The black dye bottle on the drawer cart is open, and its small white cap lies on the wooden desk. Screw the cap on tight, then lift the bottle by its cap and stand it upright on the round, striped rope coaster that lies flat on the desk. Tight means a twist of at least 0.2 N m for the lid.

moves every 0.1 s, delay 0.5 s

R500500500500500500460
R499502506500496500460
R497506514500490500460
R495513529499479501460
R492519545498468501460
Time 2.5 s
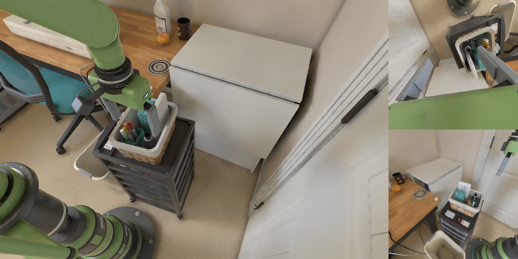C555 R466596321500600500409500541104

R490524555498461500466
R489525558498458500500
R490526558498457500500
R490526559498457499500
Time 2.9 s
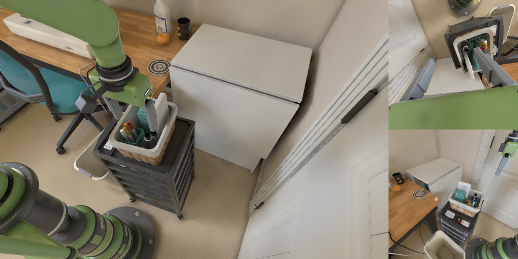C555 R464600329499600499402500522068

R490526559499458499500
R490526559499458499500
R490526559499458499500
R490527559500458498500
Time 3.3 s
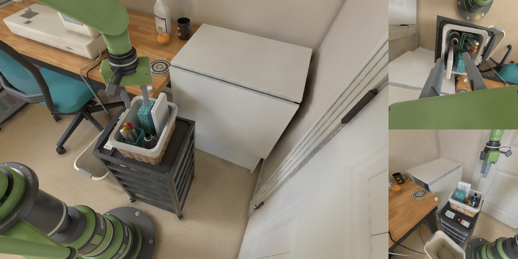C555 R460608350501600496404499471042

R490528560500458498500
R490529559500457497500
R490530558501458497500
R490532558501458497500
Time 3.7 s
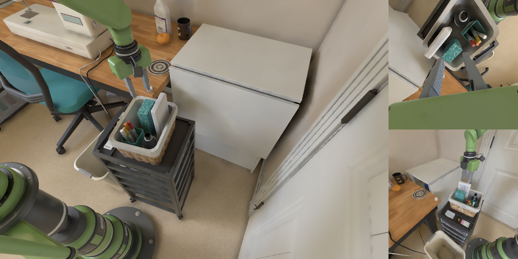C555 R455620376506600495442499418042

R490535555501459497500
R490538551502459497500
R493537541502462497500
R496534529502468497500
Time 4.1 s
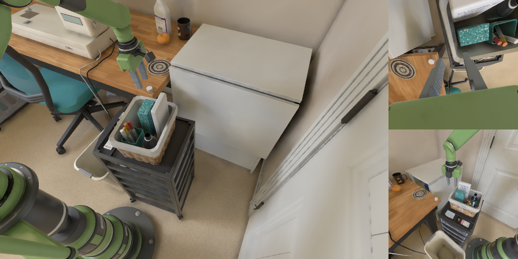C555 R452631397510599498490499400042

R498525517502477498500
R499516508502487499500
R501506503502495499500
R501503500501498500500
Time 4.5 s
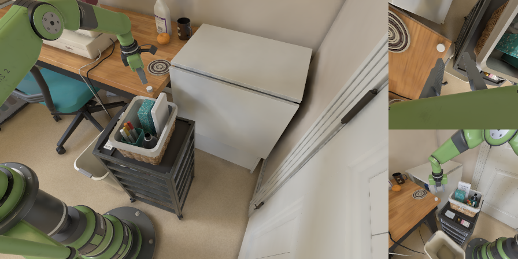C555 R447647418513599507550499413042

hold
hold
hold
R501504503501499499500
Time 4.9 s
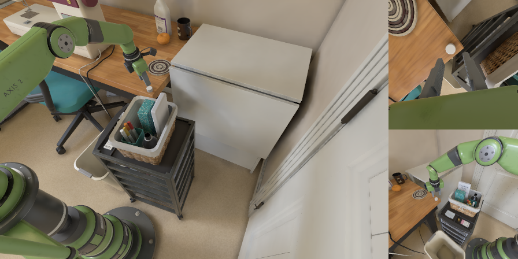C555 R447653421513598511564500423042

R503511505502497498500
R505521508502495497500
R506527509503494496500
R504527508503496497500
R502522505502497498500
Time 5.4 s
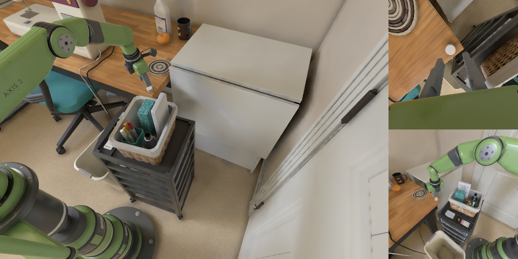C555 R447654422513598512565500424042

R501515503
R501508501
hold
hold
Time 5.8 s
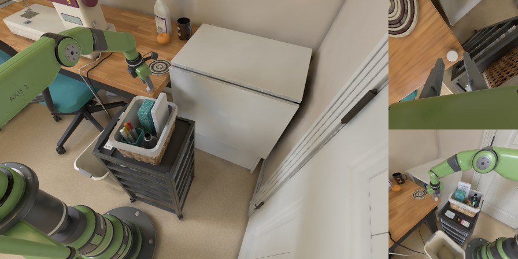C555 R449663425517597516570500428042

hold
R500500500500500500469
hold
hold
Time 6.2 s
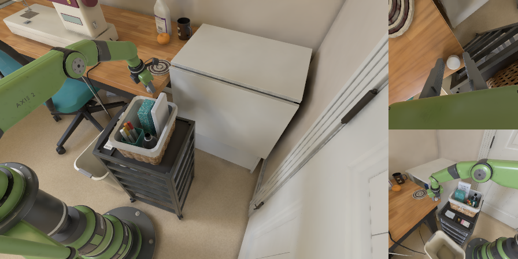C555 R449667425517597517571500429042

hold
hold
hold
hold
hold
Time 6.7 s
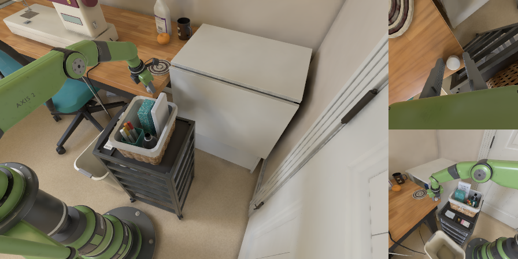C555 R449667426517597517571500429027

R501491496500502500500
R501481491501505500500
R502466482501509500500
R501457473500513500500
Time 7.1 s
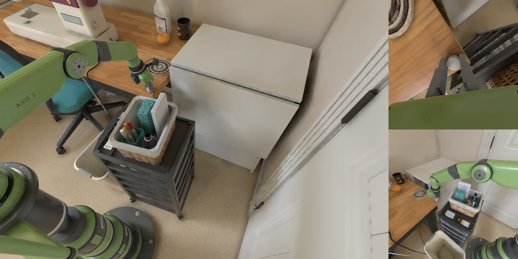C555 R449667425517597517571500429026

R500452464499517500500
R499453455499521500500
R498458447499523500500
R497464442499524501500
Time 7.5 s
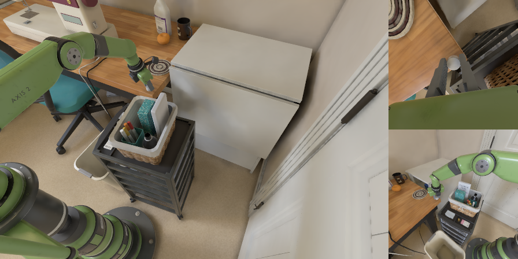C555 R450658420519597517564501423026

R497472437499524501500
R498480433499523500500
R500490432499520500500
R502497432499518500500
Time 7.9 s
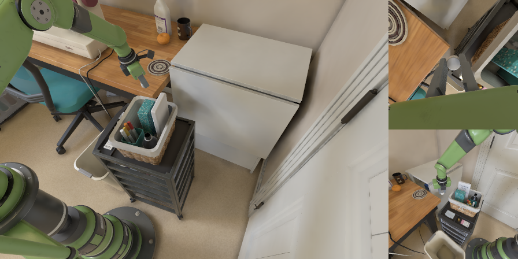C555 R449642405522597512543501410026

R506504432499516500500
R511510436499513500500
R514513445499510500500
R513513459499507500500
